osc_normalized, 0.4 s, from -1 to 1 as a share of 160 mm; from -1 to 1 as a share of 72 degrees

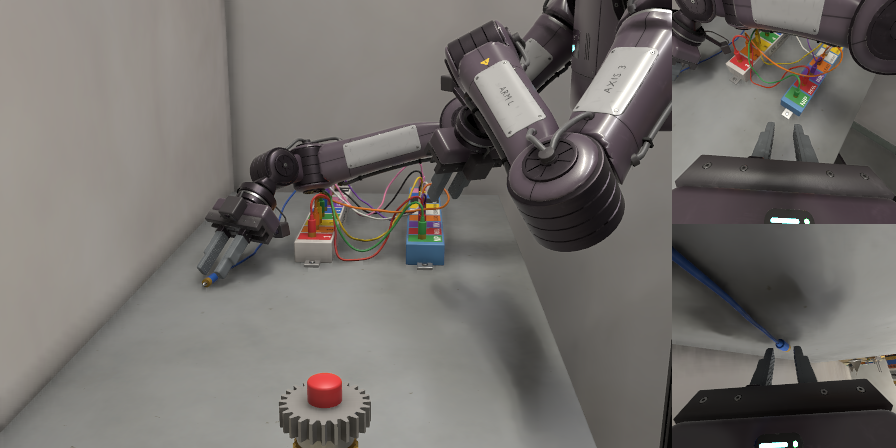R 687 2 25, 37 69 -62, -88 48 1, 27. L 324 -15 151, 30 -54 -79, -87 -49 0, 26. Base. Camera 379 1153 437, 9 -96 -28, -100 -9 -1

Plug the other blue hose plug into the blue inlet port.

[0.011, 0.031, -0.057, 0.000, 0.000, 0.000, 0.51, 0.000, 0.000, 0.000, 0.000, 0.000, 0.000, 0.52, 0.000, 0.000, 0.000]
